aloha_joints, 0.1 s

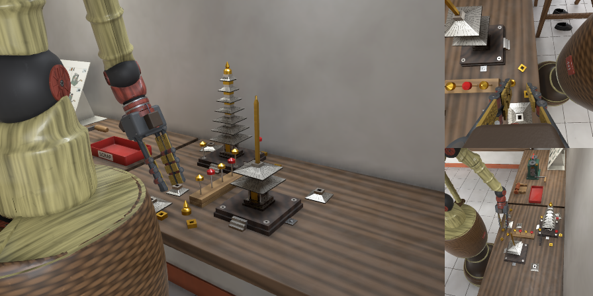R joints -30 -3 58 105 -37 39 153, 365 72 98, 1 -42 -91, -100 0 -2, 35. Torso joints 253. Base. Camera -257 -604 514, 73 59 -35, 61 -79 -5
[-0.515, -0.059, 1.010, 1.831, -0.639, 0.673, 2.662, 0.27, 0.253, 0.000, 0.000, 0.000]

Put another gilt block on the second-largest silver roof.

[-0.578, -0.021, 1.061, 1.805, -0.627, 0.630, 2.736, 0.27, 0.253, 0.000, 0.000, 0.000]
